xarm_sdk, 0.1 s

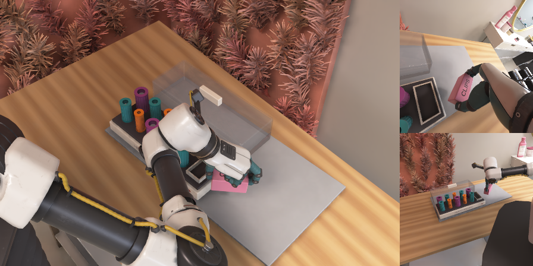R 303 -527 931, 8 3 -100, -1 -100 -3, 77, tips 15 2 125, 24 96 127, 6 94 125, -10 42 56, -22 42 51. Base. Camera -393 -491 1875, 66 3 -75, 5 -100 1
arm.set_servo_cartesian([303.1, -526.9, 931.0, -178.1, -4.4, -0.6])
arm.set_gripper_position(684)
arm.move_thumb(14.8, 2.4, 124.6)
arm.move_index(23.6, 95.6, 126.9)
arm.move_middle(6.5, 93.8, 124.9)
arm.move_ring(-9.7, 42.1, 56.2)
arm.move_little(-21.8, 41.5, 51.1)
base.move(0.0, 0.0, 0.0)

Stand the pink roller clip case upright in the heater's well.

arm.set_servo_cartesian([317.2, -516.1, 936.9, -178.6, -5.5, 8.4])
arm.set_gripper_position(554)
arm.move_thumb(15.1, 24.6, 123.9)
arm.move_index(23.3, 89.5, 127.7)
arm.move_middle(6.2, 77.5, 123.2)
arm.move_ring(-9.8, 41.9, 56.2)
arm.move_little(-21.5, 41.6, 51.1)
base.move(0.2, 0.1, 0.0)
